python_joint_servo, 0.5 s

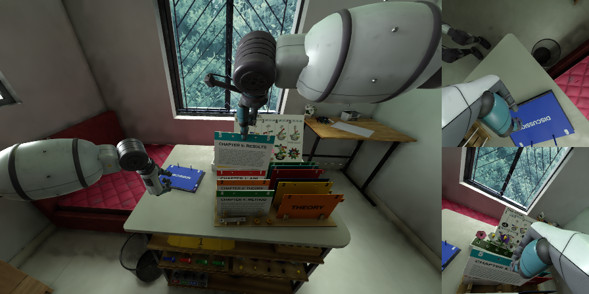R joints 147 40 -99 118 71 -91 99, 700 -86 342, 6 1 -100, 93 -36 5, 0, tips 21 49 153, 25 67 155, 9 55 79. L joints 118 61 -99 114 -103 59 47, 745 241 83, 80 -26 -54, 57 3 82, 6, tips 21 -39 153, 24 -77 155, 9 -54 93. Torso joints 381. Base. Head 0 32. Camera 242 -1 573, 85 0 -53, 0 -100 0
right.servo_j([2.558, 0.691, -1.731, 2.067, 1.237, -1.596, 1.726])
right.gripper.move(0.000)
right.move_thumb(0.021, 0.049, 0.153)
right.move_index(0.025, 0.067, 0.155)
right.move_middle(0.009, 0.055, 0.079)
left.servo_j([2.057, 1.063, -1.721, 1.991, -1.799, 1.034, 0.814])
left.gripper.move(0.006)
left.move_thumb(0.021, -0.039, 0.153)
left.move_index(0.024, -0.077, 0.155)
left.move_middle(0.009, -0.054, 0.093)
torso.move(0.381)
base.move(0.000, 0.000, 0.000)
head.move(-0.002, 0.559)

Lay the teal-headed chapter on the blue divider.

right.servo_j([2.498, 0.576, -1.665, 1.789, 1.528, -1.683, 2.000])
right.move_thumb(0.023, 0.064, 0.148)
right.move_index(0.027, 0.052, 0.149)
left.servo_j([1.955, 1.198, -1.612, 1.964, -1.406, 0.673, 0.232])
left.move_index(0.024, -0.078, 0.155)
left.move_middle(0.009, -0.054, 0.092)
head.move(-0.002, 0.562)
